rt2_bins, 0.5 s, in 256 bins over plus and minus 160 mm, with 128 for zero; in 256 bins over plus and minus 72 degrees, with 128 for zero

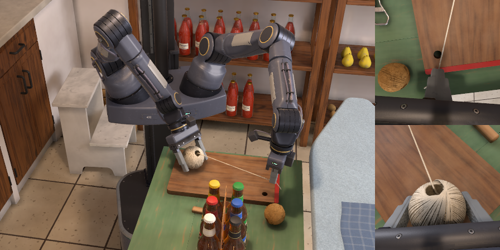R 440 50 822, 48 32 -82, 56 -83 0, 79. L 616 265 868, -4 -7 -100, -84 54 0, 0. Base. Camera 1714 -188 1884, -81 14 -57, 17 99 0

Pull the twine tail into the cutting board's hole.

0 128 128 128 128 128 128 80 157 158 127 121 130 146 255 128 128 128
